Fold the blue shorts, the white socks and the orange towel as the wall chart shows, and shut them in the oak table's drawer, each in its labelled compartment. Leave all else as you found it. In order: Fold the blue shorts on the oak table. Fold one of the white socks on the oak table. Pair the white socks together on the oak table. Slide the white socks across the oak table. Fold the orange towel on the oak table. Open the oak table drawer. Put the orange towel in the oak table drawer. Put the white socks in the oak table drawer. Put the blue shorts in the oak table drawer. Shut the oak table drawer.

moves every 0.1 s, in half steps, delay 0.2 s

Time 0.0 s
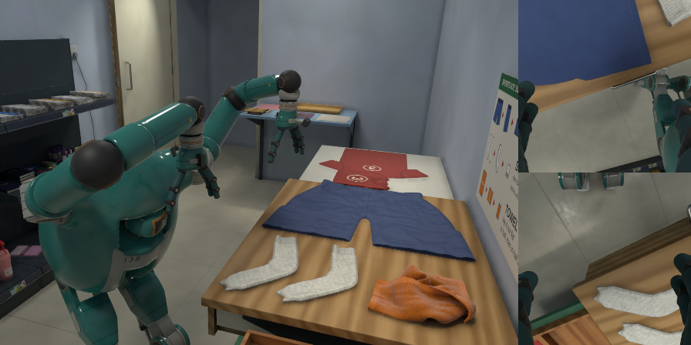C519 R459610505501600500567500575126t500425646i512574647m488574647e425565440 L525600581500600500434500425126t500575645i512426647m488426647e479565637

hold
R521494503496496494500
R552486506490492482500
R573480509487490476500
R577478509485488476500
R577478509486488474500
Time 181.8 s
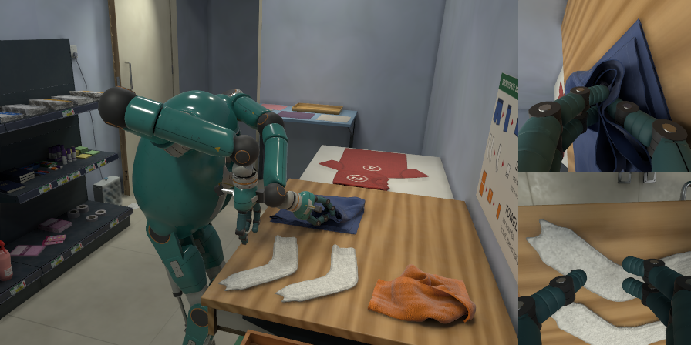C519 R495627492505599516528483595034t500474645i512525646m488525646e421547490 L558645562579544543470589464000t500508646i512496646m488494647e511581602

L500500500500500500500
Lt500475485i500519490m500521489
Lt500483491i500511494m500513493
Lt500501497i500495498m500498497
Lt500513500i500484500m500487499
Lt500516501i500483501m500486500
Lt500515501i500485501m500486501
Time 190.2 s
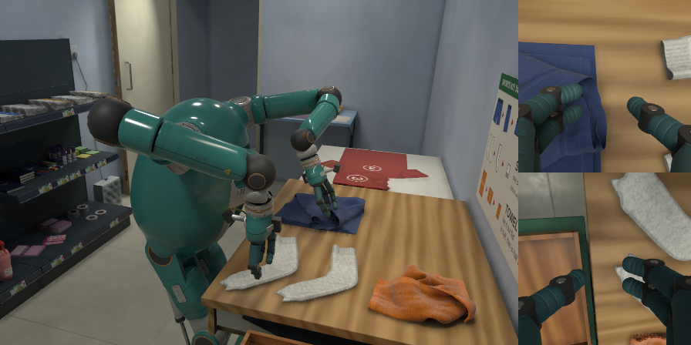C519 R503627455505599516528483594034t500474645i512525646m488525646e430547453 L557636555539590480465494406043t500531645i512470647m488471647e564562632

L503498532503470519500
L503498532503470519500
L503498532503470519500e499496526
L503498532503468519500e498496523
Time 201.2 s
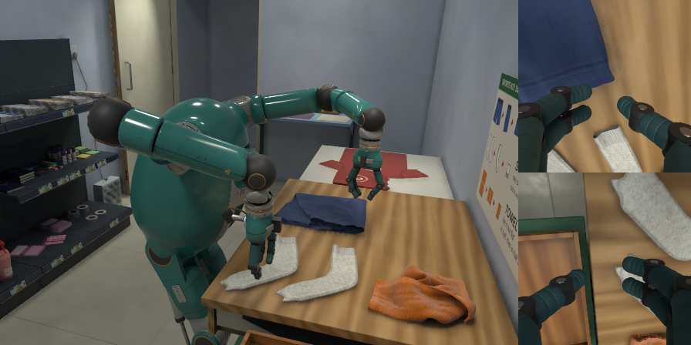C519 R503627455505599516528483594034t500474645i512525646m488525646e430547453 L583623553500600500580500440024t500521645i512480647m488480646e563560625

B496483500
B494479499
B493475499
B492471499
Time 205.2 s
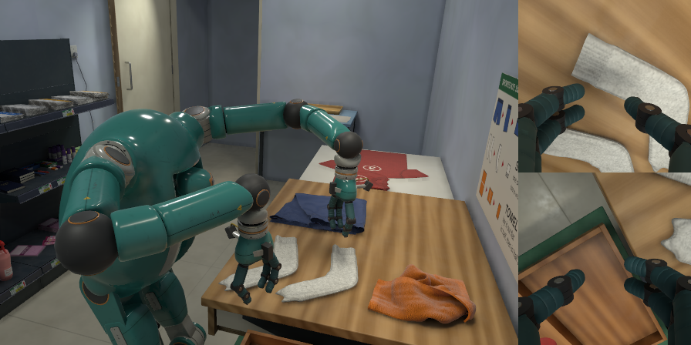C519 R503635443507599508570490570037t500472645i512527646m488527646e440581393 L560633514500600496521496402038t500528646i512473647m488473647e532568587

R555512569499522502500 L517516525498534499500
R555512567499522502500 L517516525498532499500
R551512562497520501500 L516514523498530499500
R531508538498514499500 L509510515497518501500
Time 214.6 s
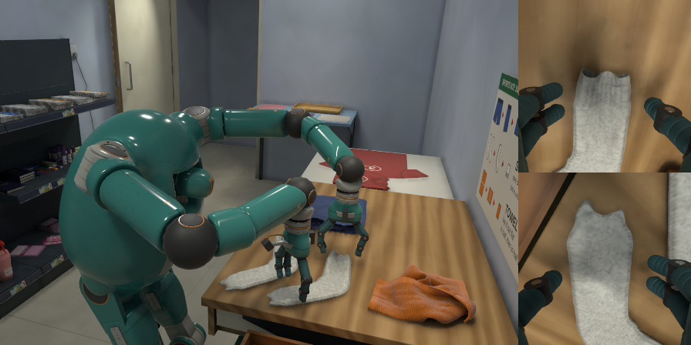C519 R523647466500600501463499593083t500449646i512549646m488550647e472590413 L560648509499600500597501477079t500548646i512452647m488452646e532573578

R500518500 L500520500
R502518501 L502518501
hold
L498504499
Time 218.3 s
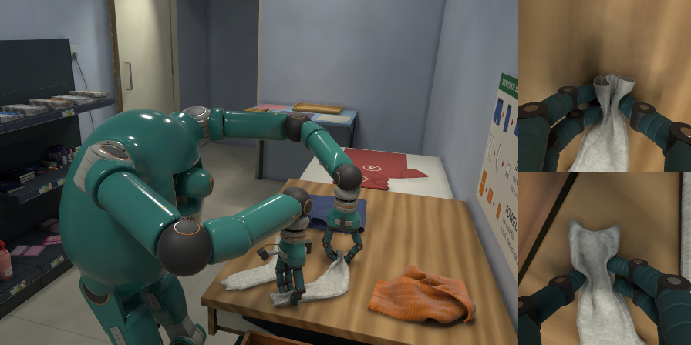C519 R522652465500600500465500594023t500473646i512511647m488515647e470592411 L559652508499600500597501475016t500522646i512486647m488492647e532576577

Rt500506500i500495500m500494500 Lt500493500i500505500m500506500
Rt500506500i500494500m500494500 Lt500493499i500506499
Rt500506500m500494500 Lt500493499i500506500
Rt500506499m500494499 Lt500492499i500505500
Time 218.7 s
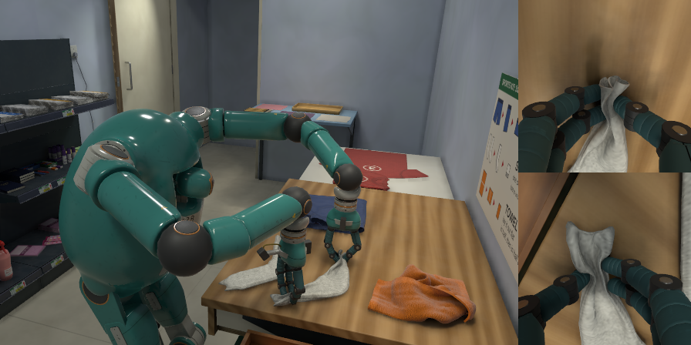C519 R522652465500600500465500594012t500478646i512505647m488509647e470592411 L559652508499600500597501475005t500516646i512492647m488497647e532576577

Rt500507499m500494499 Lt500497499i500503500
Rt500506499 Lt500492497i500504498m500506497
Rt500506500 L499506502t500488495i500508496m500510495
Rt500506499 Lt500485493i500510495m500511494
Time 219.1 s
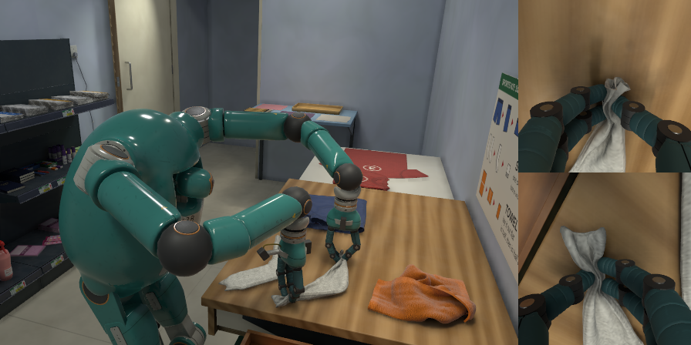C519 R522652465500600500465500594002t500483646i512501647m488503647e470592411 L559652508499600500597501475001t500514647i512495648m488497648e532576577

Rt500507499
Rt500503499i500498499 Li500509496
Rt500507497i500494497m500494497
Rt500512495i500491496m500491496 Lt500486494
Rt500514494i500490495m500489495
hold
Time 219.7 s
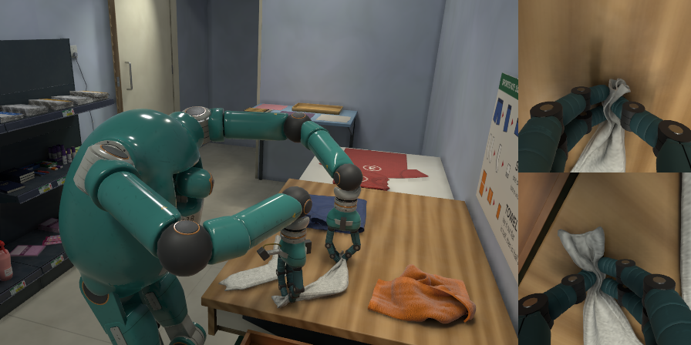C519 R522652465500600500465500594001t500484646i512502647m488503647e470592411 L559652508499600500597501475000t500513646i512497647m488498647e532576577

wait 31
R497486501 L496486505
R494466504500498500500 L492466507
R494452504 L493450506501498498500
R492454503500496500500 L489452504
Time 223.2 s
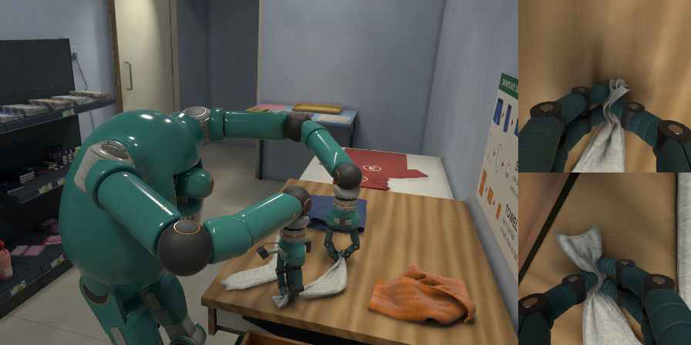C519 R521651465500600501465499594000t500485646i512501647m488502647e470592411 L558652509499600500597501475000t500513646i512497647m488498647e532576577

R492456503499496502500 L490456507500498500500
R491458505499496502500e503470499 L490458508
R482474511500494500500 L475474517500496500500
R470490517500490500500 L462490527500492500500
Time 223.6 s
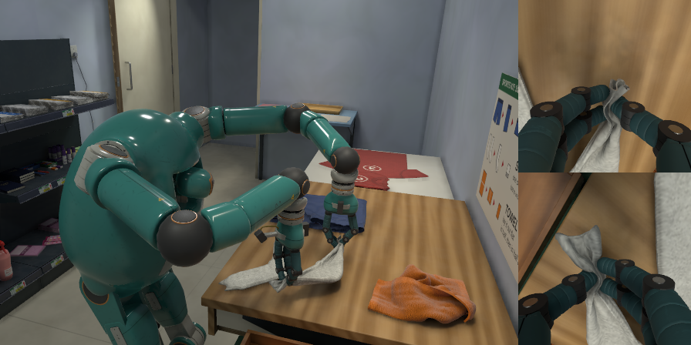C519 R520640466500600500462500593000t500485646i512501647m488502647e470587410 L556640510500600500597500476000t500513646i512497647m488498647e532570580

R465498519500486500500 L455500532500490500500
R465498519500486500500 L453498531500490500500
R465500519499488502500 L453500531500490500500
R465500519499488502500 L453500531499490502500
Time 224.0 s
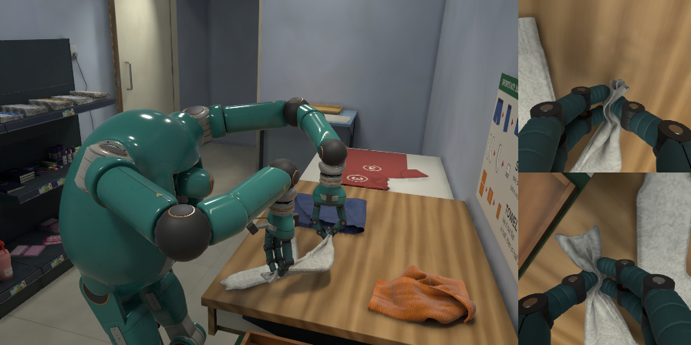C519 R514637470500600500455500589000t500485646i512501647m488502647e470584410 L548637515500600500598500482000t500513646i512497647m488498647e531566587

R464498521500486500500 L454500534501490503500
R464498521500486500500 L455498532502492501500
R465498519500488500500 L453498531500492500500
R465502519501488503500 L454500530500492500500e492486527
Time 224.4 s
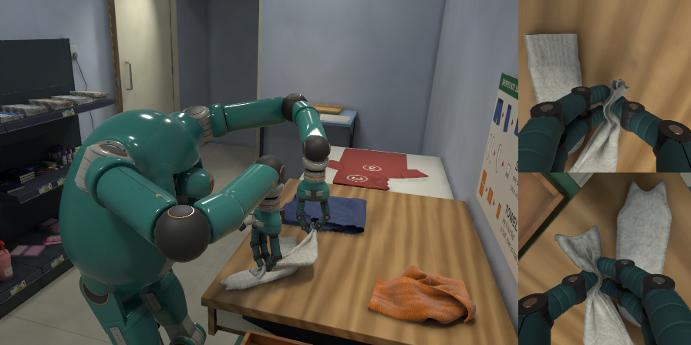C519 R506636474500600500446500584000t500485646i512501647m488502647e470584409 L538637522500600500599500489000t500513646i512497647m488498647e530564595

R466514517 L461514524501494503500
R467528514 L468528518
R470534513500500500500 L469536515
R473532512 L472532514500500500500
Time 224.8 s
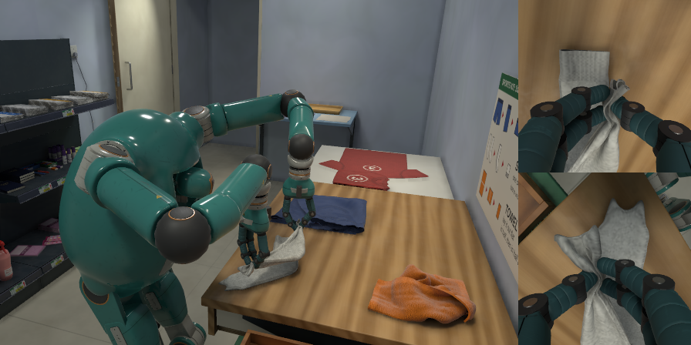C519 R499638478500600500441500581000t500485646i512501647m488502647e470585410 L529639528500600500600500494000t500513646i512497647m488498647e529562601

R483520508 L482520510
R494508504 L494508504
R500502500
hold
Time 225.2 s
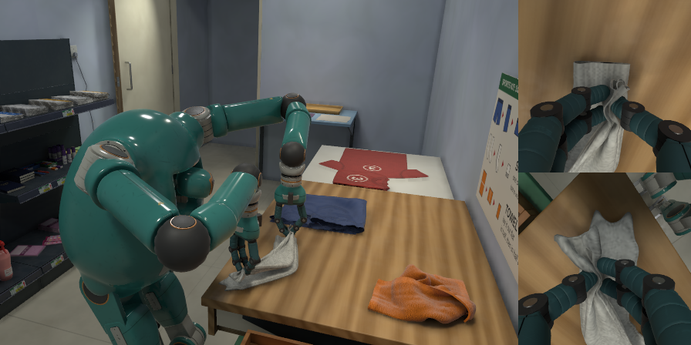C519 R494643480500600500441500581000t500485646i512501647m488502647e469589410 L524644530500600500600500494000t500513646i512497647m488498647e529565603

hold
hold
hold
hold
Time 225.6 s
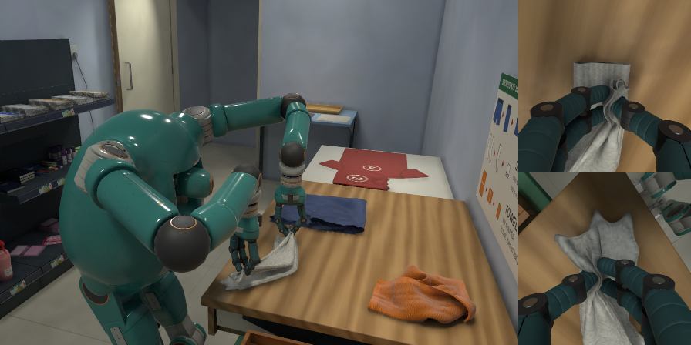C519 R494644480500600500441500581000t500485646i512501647m488502647e469590410 L524644530500600500600500494000t500513646i512497647m488498647e529565603

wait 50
R499510502 L498510499
R499518502 L496518498
R497522503 L496522500
R499520502 L496520500
R499514502 L496514500
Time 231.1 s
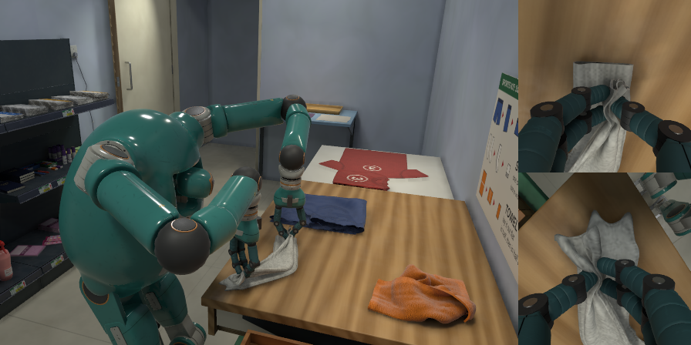C519 R494646480499600500441500581000t500485646i512501647m488502647e469591410 L524646530500600500600500494000t500513646i512497647m488498647e529566602

hold
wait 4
R501498498
hold
hold
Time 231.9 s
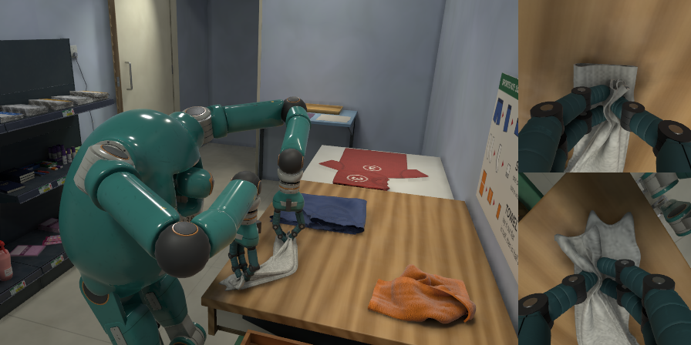C519 R494649481500600500441500581000t500485646i512501647m488502647e469593410 L523649530500600500600500494000t500513646i512497647m488498647e530568602

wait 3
Li500508496
Rt500506497i500500498m500499498 Lt500493497i500500499m500502498
Rt500488500i500520501m500520501 Lt500511500i500481501m500482501
Rt500473500i500533501m500533501 Lt500525500i500466501m500471501
Rt500471500i500537500m500537500 Lt500527500i500471500m500466499
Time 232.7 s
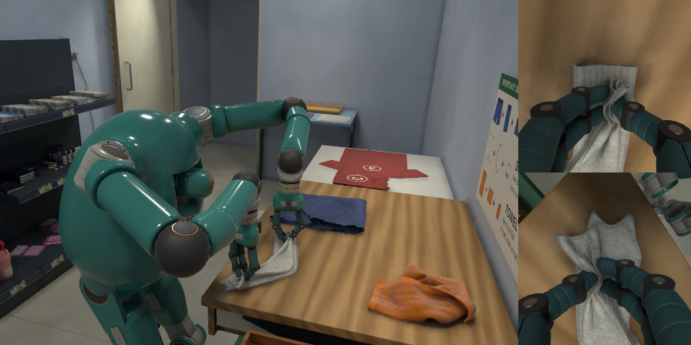C519 R494648481500600500441500581000t500485646i512501647m488502647e469592410 L523649530500600500600500494000t500513646i512497647m488498647e530568602

Ri500526499m500526499 Lt500519499i500478499m500475499
Ri500515499
Rt500497500m500506499
hold
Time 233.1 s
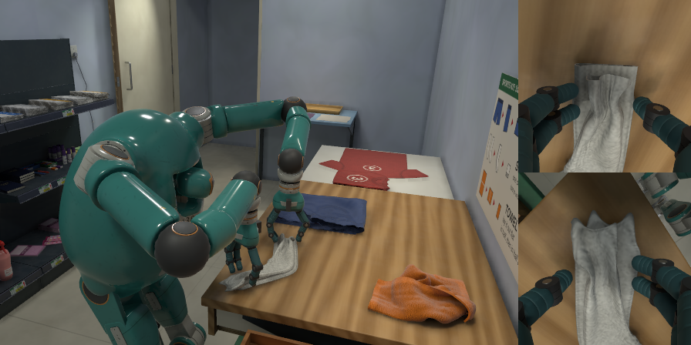C519 R494648481500600500441500581063t500458645i512537647m488538648e469592410 L523649530500600500600500494057t500539646i512465647m488465647e530568602

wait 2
R500498500
L500498500
hold
L500498500
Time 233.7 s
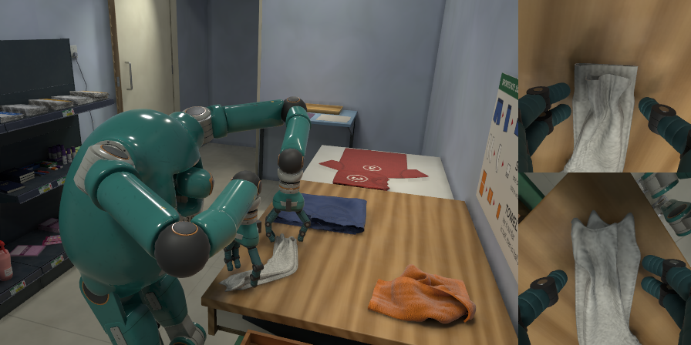C519 R494648481500600500441500581072t500455645i512544647m488544647e469592410 L523649530500600500600500494066t500542645i512459647m488459647e530568602

R500498500
L500498500
hold
hold
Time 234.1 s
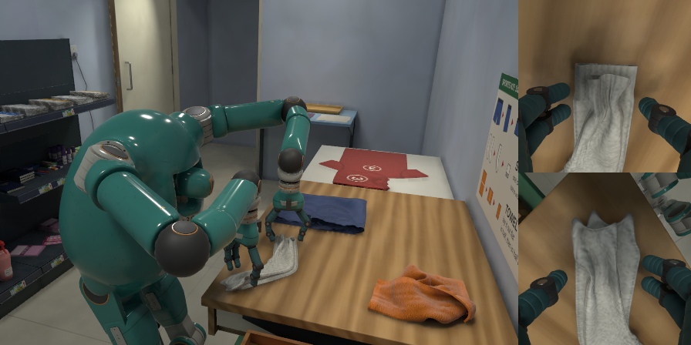C519 R494648481500600500441500581072t500455645i512544647m488544647e469592410 L523648530500600500600500494066t500542645i512459647m488459647e529568602

R500498500 L500498500
hold
hold
R498498499
L500498500
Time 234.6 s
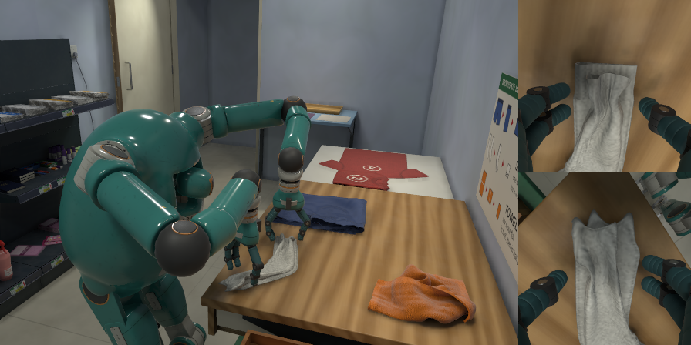C519 R494647481500600500441500581072t500455645i512544647m488544647e469592410 L523648530500600500600500494066t500542645i512459647m488459647e529567602

R500498500 L500496500
R498482499 L503480503
R497462497 L505458509
R495450496 L506444511
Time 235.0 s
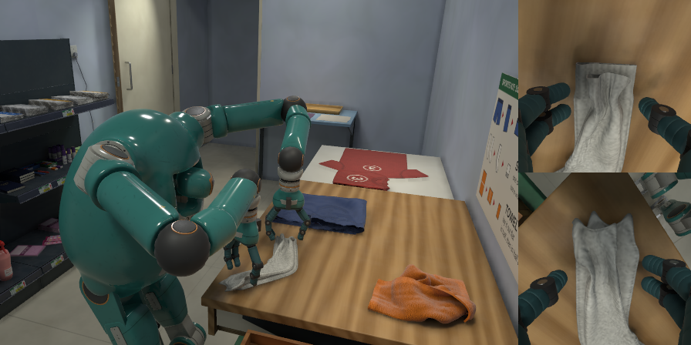C519 R494647480499600500441500581072t500455645i512544647m488544647e469592410 L523647530499600500600501494066t500542645i512459647m488459647e529567602

R495448498 L504442511
R495448496 L506444511
R495450496 L506446511e487466514
R496464498 L503462508
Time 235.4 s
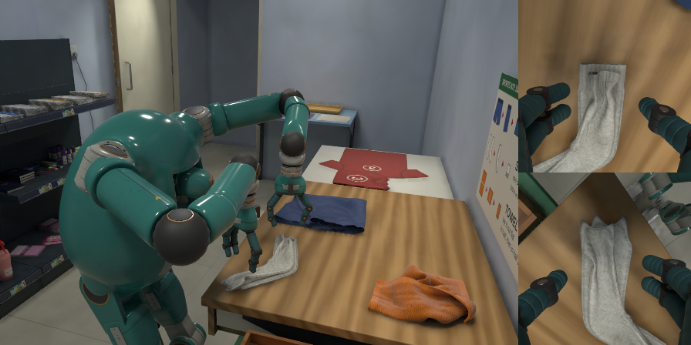C519 R493636480500600500441500581072t500455645i512544647m488544647e469586409 L525635532500600500600500494066t500542645i512459647m488459647e527562606

R498486499
hold
hold
hold
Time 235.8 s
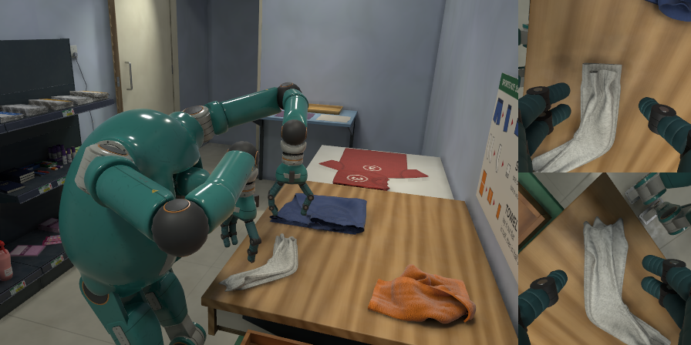C519 R492630479500600500441500581072t500455645i512544647m488544647e469582409 L525629534500600500600500494066t500542645i512459647m488459647e526557608

B499504500
B497510500
L501500503 B495518501
B494525501
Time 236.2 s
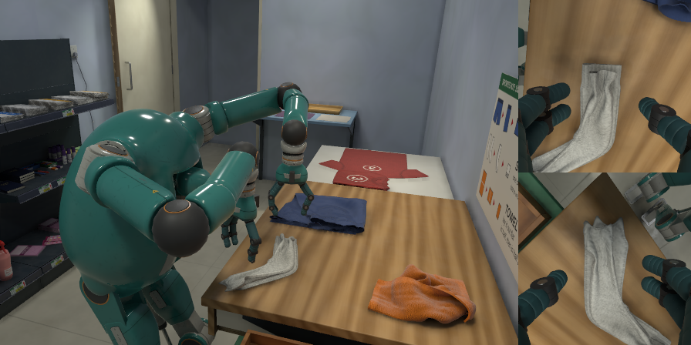C519 R492630480500600500441499581072t500455645i512544647m488544647e469582409 L525629534500600500600500494066t500542645i512459647m488459647e526557609

B492530501
B491532501
B492531502
B493526502
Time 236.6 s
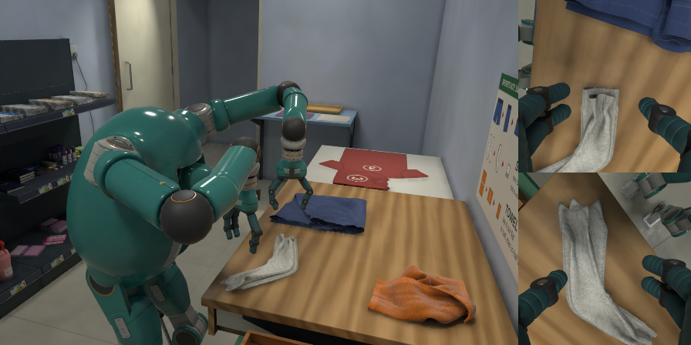C519 R493630492500600500441500581072t500455645i512544647m488544647e470582419 L526629546500600500600500494066t500542645i512459647m488459647e526557619

B494520501
B496513500
hold
hold
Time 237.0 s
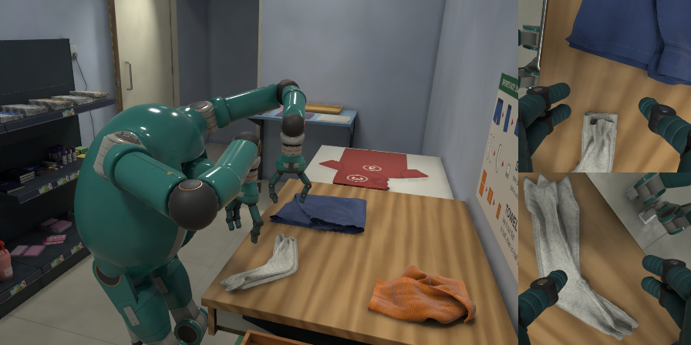C519 R493630503500600500440500580072t500455645i512544647m488544647e471582432 L526629557500600500600500494066t500542645i512459647m488459647e526557631

hold
hold
hold
hold
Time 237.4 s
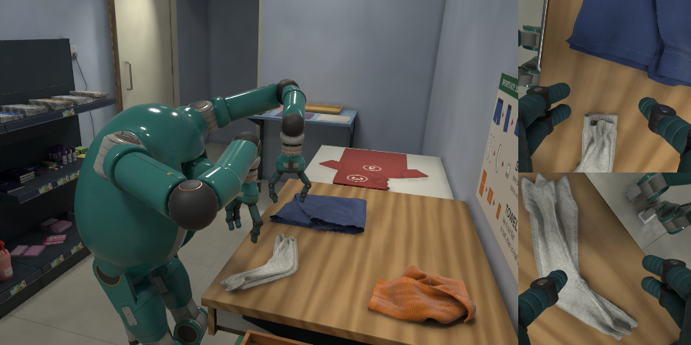C519 R493630503500600500441500580072t500455645i512544647m488544647e471582433 L526629558500600500600500494066t500542645i512459647m488459647e526557632

hold
hold
R495506487508500493500t500496500i500504500m500504500 L516494532500510500500
R493514473515500482500 L532486565500522500500
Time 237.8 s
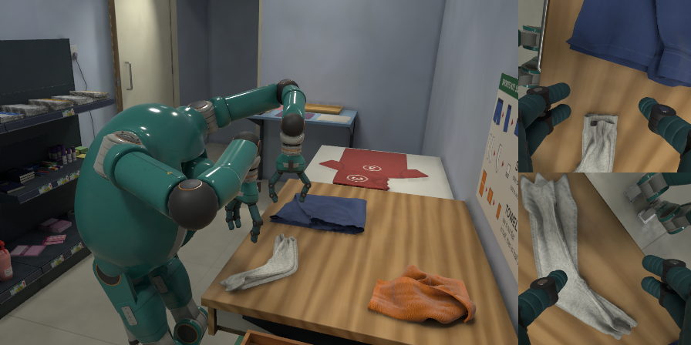C519 R493630503500600500441500580072t500455645i512544647m488544647e471582433 L526629558500600500600500494066t500542645i512459647m488459647e526557632

R491516467518502480500 L536484580500526500500
R490516469520502480500 L534484579500526500500
R492518468520500480500 L537484578500524500500
R493516471517498481500 L537484574500524500500
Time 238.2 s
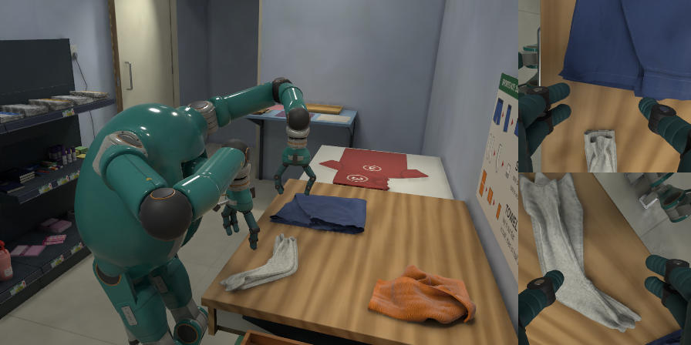C519 R492633498511599511441498581079t500451645i512547647m488547647e460583425 L532626571500600500598500479066t500542645i512459647m488459647e521557643

R494512480514498484500e427548478 L529488562500520500500
R496508485512500488500e444610497 L521492547500516500500
R500508491509496491500e464670526 L518494537502512501500e482494520
R498508484507500490500e469706563 L519492535502512501500e481492518
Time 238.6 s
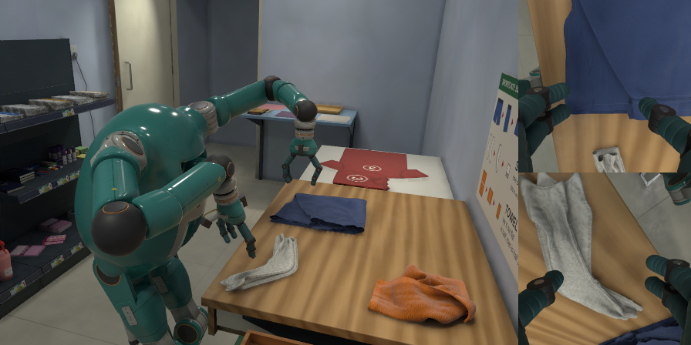C519 R491636493523595522440496580079t500451645i512547647m488548647e441587417 L539623586500600499593500464066t500542645i512459647m488459647e513557656

R501508478509502489500e474710600 L518492537500512500500
R497512477509504491500e479684620 L519492540500512500500
R495512478508504493500e464596569 L519490540501512498500
R494514480510502493500e435502488 L520492542500514500500
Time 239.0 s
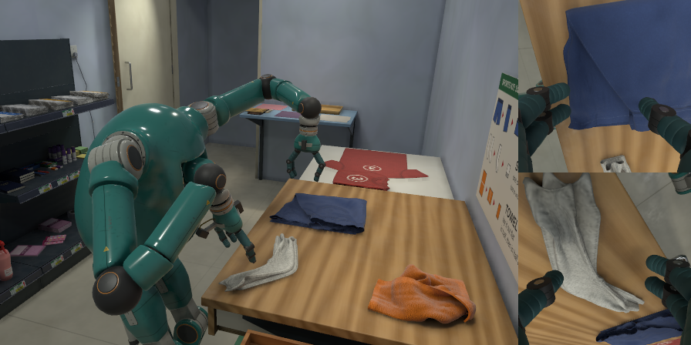C519 R491637490530591529439494579079t500451645i512547647m488548647e433626428 L543622594499600500590501456066t500542645i512459647m488459647e509556660

R493514477512502488500e395434431 L526490554500518500500
R489516475516502483500e377434442 L533486568500522500500
R488514473518500480500e381474486 L535482577500524500500
R492516470519500478500 L537486578500526500500
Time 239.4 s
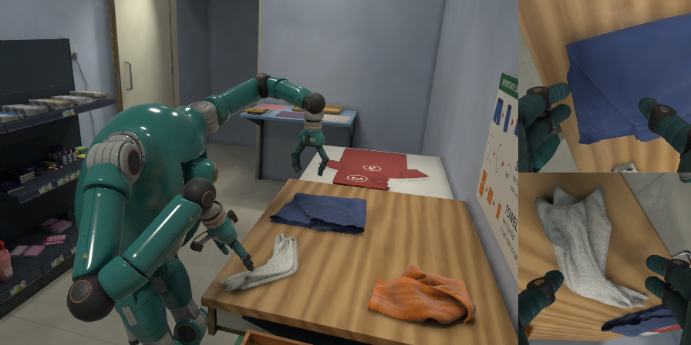C519 R489640485537586536440492580079t500451645i512547647m488548647e419632430 L548620604500600500584500445066t500542645i512459647m488459647e504556665

R494516469518502480500 L540484577501526498500
R494518469517502481500 L537484574501524498500
R496512479510502487500 L522490547500516500500
R497504492504500495500 L509498519
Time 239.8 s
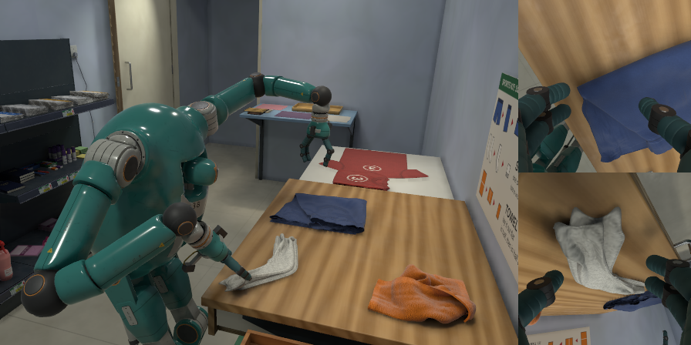C519 R488643479549574547439491579079t500451645i512547647m488548647e396631432 L556616621500600500572500431066t500542645i512459647m488459647e499556669

hold
R500500500500500500500
hold
hold
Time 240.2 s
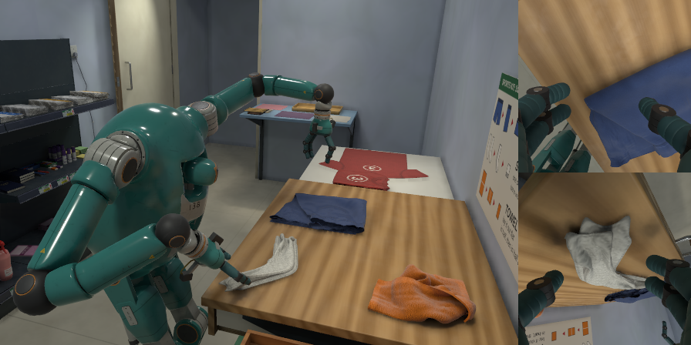C519 R488644477552570549439490578079t500451645i512547647m488548647e390633435 L558615626500600500569500427066t500542645i512459647m488459647e497556670

R505512504
R508524506
R510528507
R510526507
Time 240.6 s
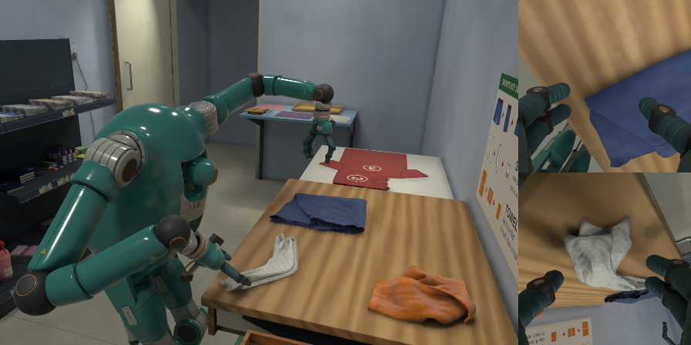C519 R488646477552570549439490579079t500451645i512547647m488548647e390634436 L558615626500600500569500427066t500542645i512459647m488459647e497556670

R505520502
R502514501
hold
hold
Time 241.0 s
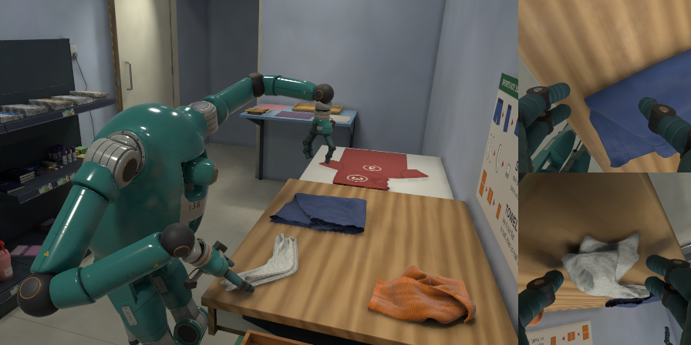C519 R490651478552570549439490579079t500451645i512547647m488548647e390636437 L558615626500600500569500427066t500542645i512459647m488459647e497556670

hold
R500504500
R500506500
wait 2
R500504500t500505500i500496500m500496500
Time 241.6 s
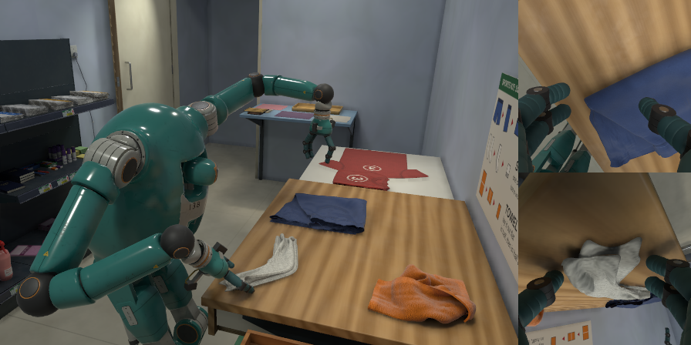C519 R490652478552570549439491579079t500451645i512547647m488548647e390636438 L558615626500600500569500427066t500542645i512459647m488459647e497556670

R500502500503498503500t500513500i500489500m500488500
Ri500489500
R499502502503498503500t500512500i500488500m500488500
R500502500504498502500t500511500i500488500m500488500
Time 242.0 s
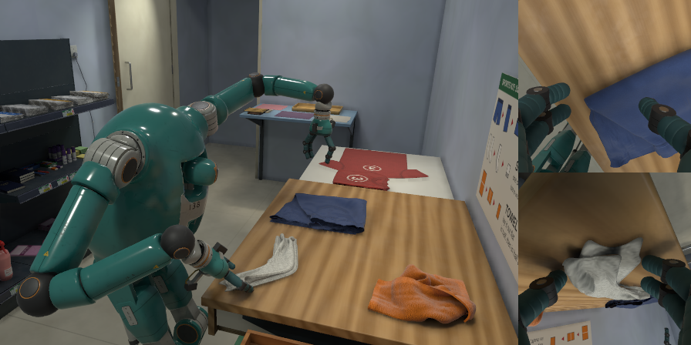C519 R490652478552570549438491578066t500458645i512541647m488541647e390636438 L558616626500600500569500427066t500542645i512459647m488459647e497556670

R500502500504498502500t500511500i500488500m500488500
R501502498504498502500t500512500i500487500m500487500
R501502498501498503500t500512500i500487500m500487500
R501504498501496503500t500512500i500486499m500488500
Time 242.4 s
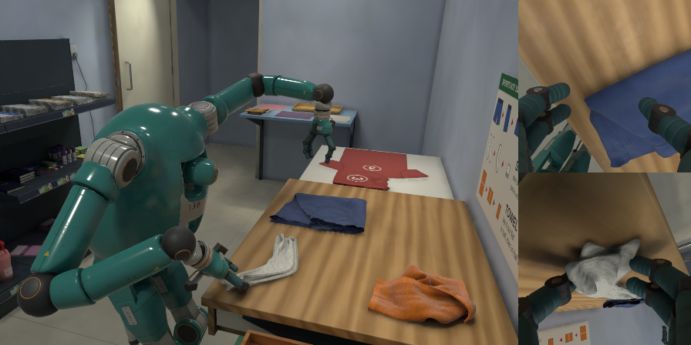C519 R489651478550569552437488577040t500471645i512530647m488527647e391636437 L558615626500600500569500427066t500542645i512459647m488459647e497556670

R501504498502496501500t500505500i500486499m500494500
R502504496502498501500t500505500i500492499m500496500
R502504496503498503500i500492499
R502506496503496503500t500505498i500493497m500495498
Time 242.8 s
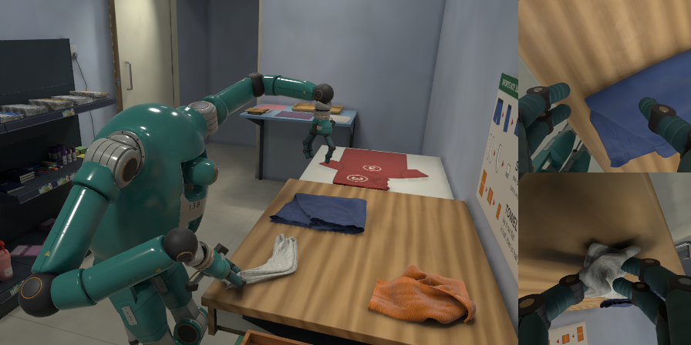C519 R489651478548569554436486575019t500483646i512522648m488515647e392635437 L558615626500600500569500427066t500542645i512459647m488459647e497556670

R502504496502496501500t500513495i500485495m500488496
Rt500518492i500481493m500484494
R501502498500498500500t500513494i500486495m500489496
Rt500507497i500491498m500494498
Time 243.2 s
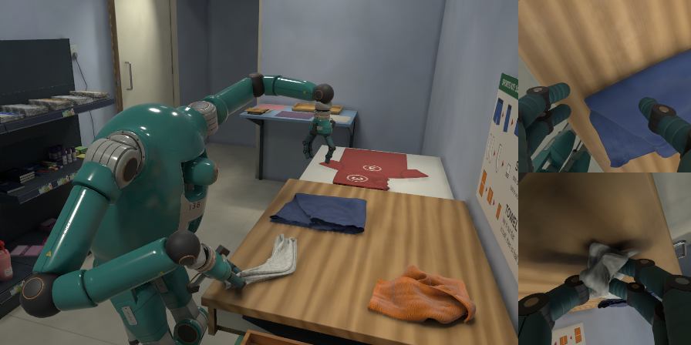C519 R490651478546568557434483573002t500491643i512514646m488507645e393635436 L558615626500600500569500427066t500542645i512459647m488459647e497556670

Rt500504499i500495499m500496499
Rt500501500i500497500m500498500
Rt500501500i500498500m500499500
Rt500500501i500499500
R502500501t500499501m500499500
Rm500500501
Rt500499500i500499500
